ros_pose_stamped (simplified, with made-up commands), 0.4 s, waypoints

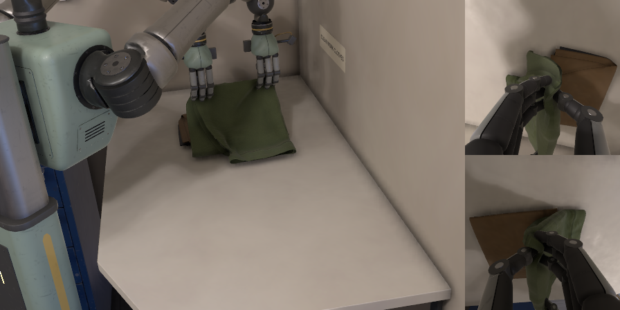R 665 -178 167, -6 -6 -100, -63 -77 8, 3, tips 0 -15 143, 23 -4 143, 0 6 147, -23 -3 145. L 515 -55 165, -7 -6 -100, 64 76 -9, 6, tips 0 23 143, 23 5 144, 0 -1 147, -23 4 144. Base. Camera -703 -1069 815, 70 53 -47, 57 -82 -8
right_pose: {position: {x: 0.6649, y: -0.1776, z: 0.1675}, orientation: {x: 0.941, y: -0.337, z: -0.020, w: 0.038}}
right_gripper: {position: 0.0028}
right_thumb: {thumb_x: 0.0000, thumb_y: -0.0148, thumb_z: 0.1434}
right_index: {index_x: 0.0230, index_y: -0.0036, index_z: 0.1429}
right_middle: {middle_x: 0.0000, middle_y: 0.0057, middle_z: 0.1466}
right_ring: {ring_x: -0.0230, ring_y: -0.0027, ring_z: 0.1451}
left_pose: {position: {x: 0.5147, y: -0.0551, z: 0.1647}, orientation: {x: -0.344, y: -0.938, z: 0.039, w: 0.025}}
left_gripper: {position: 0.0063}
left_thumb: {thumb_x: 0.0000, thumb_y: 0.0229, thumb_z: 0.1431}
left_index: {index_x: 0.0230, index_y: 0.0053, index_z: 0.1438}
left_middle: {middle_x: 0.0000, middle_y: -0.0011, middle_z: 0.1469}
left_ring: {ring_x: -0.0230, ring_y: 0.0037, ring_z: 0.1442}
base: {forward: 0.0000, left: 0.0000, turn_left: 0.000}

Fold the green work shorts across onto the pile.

right_pose: {position: {x: 0.6821, y: -0.1584, z: 0.1585}, orientation: {x: 0.940, y: -0.340, z: -0.010, w: 0.019}}
right_gripper: {position: 0.0000}
right_thumb: {thumb_x: 0.0000, thumb_y: 0.0036, thumb_z: 0.1344}
right_index: {index_x: 0.0230, index_y: -0.0076, index_z: 0.1409}
right_middle: {middle_x: 0.0000, middle_y: -0.0073, middle_z: 0.1407}
right_ring: {ring_x: -0.0230, ring_y: -0.0118, ring_z: 0.1401}
left_pose: {position: {x: 0.5308, y: -0.0348, z: 0.1553}, orientation: {x: -0.341, y: -0.940, z: 0.019, w: 0.013}}
left_gripper: {position: 0.0000}
left_thumb: {thumb_x: 0.0000, thumb_y: 0.0050, thumb_z: 0.1361}
left_index: {index_x: 0.0230, index_y: 0.0113, index_z: 0.1402}
left_middle: {middle_x: 0.0000, middle_y: 0.0121, middle_z: 0.1404}
left_ring: {ring_x: -0.0230, ring_y: 0.0106, ring_z: 0.1405}
